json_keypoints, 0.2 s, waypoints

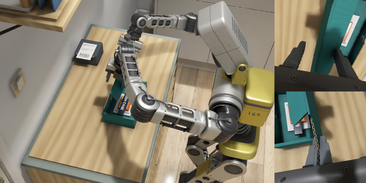R 540 -135 166, 22 58 -79, 97 -1 26, 2. L 527 23 202, 26 0 -97, -97 -1 -26, 60. Base. Camera 147 1031 1452, 17 -61 -78, -96 -27 0
{"right": {"points": [514.1, -204.3, 260.9, 529.3, -135.1, 163.5, 550.7, -135.2, 169.2]}, "left": {"points": [496.0, 22.7, 317.5, 488.4, 22.4, 191.3, 565.3, 23.2, 211.7]}, "base": [0.0, 0.0, 0.000]}

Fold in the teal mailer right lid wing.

{"right": {"points": [513.8, -204.3, 261.5, 529.3, -135.0, 164.1, 549.9, -135.1, 169.7]}, "left": {"points": [502.6, 23.3, 308.6, 495.3, 23.1, 182.4, 572.1, 23.9, 203.0]}, "base": [0.1, 0.0, 0.000]}
